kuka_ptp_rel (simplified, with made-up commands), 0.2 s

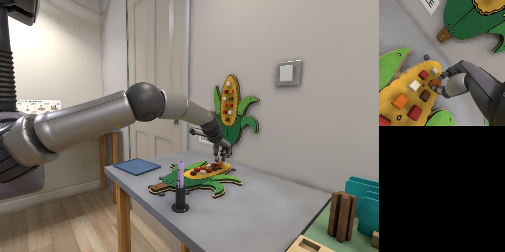R joints 118 27 40 62 -65 -40 26, 684 -195 43, -1 0 -100, 100 0 -1, 5, tips 13 27 104, 14 51 105, 6 38 53, -9 36 47. Torso joints 607. Base. Camera 99 -676 286, 65 75 -13, 76 -65 2

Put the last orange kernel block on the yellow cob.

PTP_REL {A1 -0.06, A2 -0.01, A3 0.00, A4 -0.10, A5 0.08, A6 0.00, A7 -0.10}
GRIP(0.0)
SET_thumb({thumb_x 2.2, thumb_y 0.6, thumb_z -0.2})
